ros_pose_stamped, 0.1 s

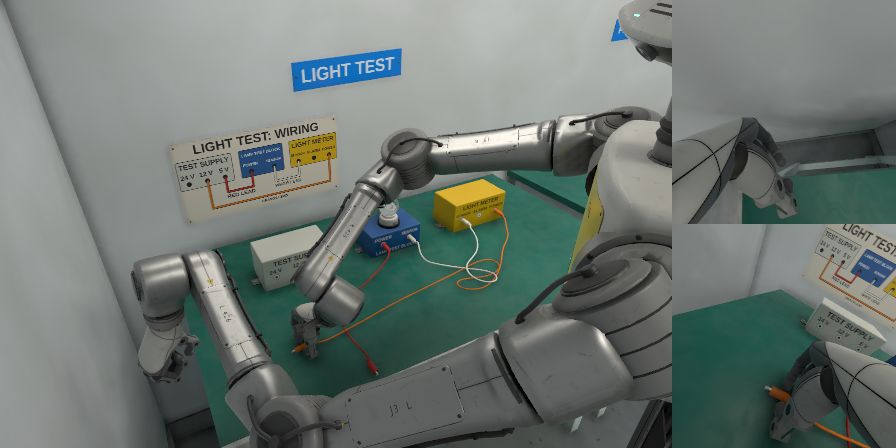R 614 44 3, 8 12 -99, 85 -53 0, 8, tips 17 33 122, 19 68 123, 7 47 80, -10 43 71. L 745 257 109, -1 -54 -84, -19 -83 53, 9, tips 17 -33 122, 18 -69 124, 7 -47 80, -11 -43 71. Base. Camera 173 632 777, 43 -74 -52, -88 -48 -4
right_pose: {position: {x: 0.6142, y: 0.0437, z: 0.0027}, orientation: {x: -0.873, y: -0.482, z: -0.062, w: 0.034}}
right_gripper: {position: 0.0083}
right_thumb: {thumb_x: 0.0168, thumb_y: 0.0329, thumb_z: 0.1222}
right_index: {index_x: 0.0186, index_y: 0.0678, index_z: 0.1233}
right_middle: {middle_x: 0.0069, middle_y: 0.0471, middle_z: 0.0798}
right_ring: {ring_x: -0.0104, ring_y: 0.0432, ring_z: 0.0712}
left_pose: {position: {x: 0.7448, y: 0.2567, z: 0.1091}, orientation: {x: 0.955, y: -0.095, z: 0.022, w: 0.280}}
left_gripper: {position: 0.0086}
left_thumb: {thumb_x: 0.0168, thumb_y: -0.0331, thumb_z: 0.1221}
left_index: {index_x: 0.0182, index_y: -0.0689, index_z: 0.1241}
left_middle: {middle_x: 0.0068, middle_y: -0.0467, middle_z: 0.0801}
left_ring: {ring_x: -0.0110, ring_y: -0.0431, ring_z: 0.0713}
base: {forward: 0.0000, left: 0.0000, turn_left: 0.000}

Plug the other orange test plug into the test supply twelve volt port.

right_pose: {position: {x: 0.6141, y: 0.0440, z: 0.0012}, orientation: {x: -0.873, y: -0.482, z: -0.062, w: 0.035}}
right_gripper: {position: 0.0050}
right_thumb: {thumb_x: 0.0173, thumb_y: 0.0364, thumb_z: 0.1222}
right_index: {index_x: 0.0181, index_y: 0.0654, index_z: 0.1233}
right_middle: {middle_x: 0.0069, middle_y: 0.0473, middle_z: 0.0800}
right_ring: {ring_x: -0.0104, ring_y: 0.0432, ring_z: 0.0713}
left_pose: {position: {x: 0.7453, y: 0.2569, z: 0.1087}, orientation: {x: 0.955, y: -0.095, z: 0.021, w: 0.279}}
left_gripper: {position: 0.0089}
left_thumb: {thumb_x: 0.0167, thumb_y: -0.0329, thumb_z: 0.1227}
left_index: {index_x: 0.0181, index_y: -0.0685, index_z: 0.1240}
left_middle: {middle_x: 0.0068, middle_y: -0.0468, middle_z: 0.0803}
left_ring: {ring_x: -0.0110, ring_y: -0.0434, ring_z: 0.0710}
base: {forward: 0.0001, left: -0.0001, turn_left: 0.000}
